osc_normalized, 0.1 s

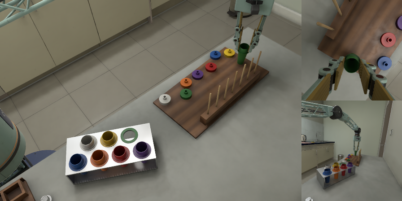R 978 -534 913, 0 -1 -100, -34 94 0, 37. Base. Camera 174 -884 1633, 39 48 -79, 70 -71 -9

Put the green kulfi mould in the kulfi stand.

[-0.087, 0.009, 0.071, 0.000, 0.000, 0.000, 0.61, 0.000, 0.000, 0.000]
